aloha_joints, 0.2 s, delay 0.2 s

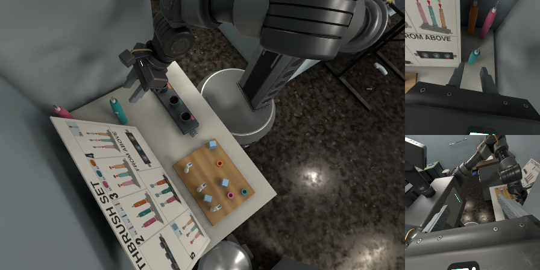R joints 94 43 -28 113 -65 53 -75, 350 -139 1288, -28 89 -35, 96 29 -4, 110. L joints 122 13 -126 108 -55 -15 1, 619 130 944, 59 -1 -81, -1 -100 0, 37. Torso joints 634. Base. Camera 643 472 1500, -25 -26 -93, -90 43 12
[2.122, 0.234, -2.199, 1.892, -0.960, -0.265, 0.023, 0.34, 1.636, 0.755, -0.490, 1.981, -1.136, 0.927, -1.305, 1.00, 0.634, 0.000, 0.000, 0.000]

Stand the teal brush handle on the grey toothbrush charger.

[2.074, 0.211, -2.207, 1.815, -0.943, -0.259, -0.012, 0.34, 1.635, 0.755, -0.488, 1.983, -1.135, 0.927, -1.303, 1.00, 0.634, 0.000, 0.000, 0.000]
